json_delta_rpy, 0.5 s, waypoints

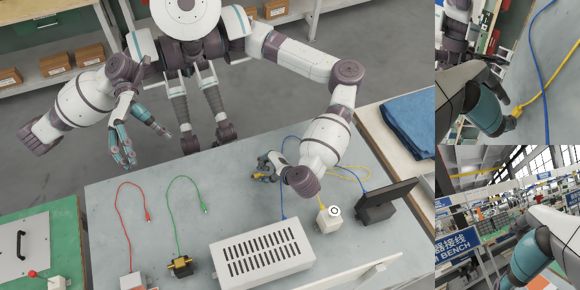R 689 -239 483, 78 37 -50, 58 -73 37, 119, tips 21 -14 152, 30 130 154, 6 130 155. L 640 103 40, -24 -53 -81, 97 -22 -14, 12, tips 21 -35 153, 23 -81 155, 9 -55 93. Camera 1209 -164 1214, -53 11 -84, 31 95 -8

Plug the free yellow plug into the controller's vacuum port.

{"right": {"position": {"x": 0.0, "y": -0.1, "z": 0.0}}, "left": {"position": {"x": 0.0, "y": 0.1, "z": -21.4}, "rotation": {"roll": 0.0, "pitch": -0.1, "yaw": 0.0}, "thumb": {"thumb_x": 0.2, "thumb_y": 0.1, "thumb_z": 0.0}, "index": {"index_x": -0.2, "index_y": -0.2, "index_z": 0.0}, "middle": {"middle_x": -0.8, "middle_y": 0.1, "middle_z": -0.3}}}
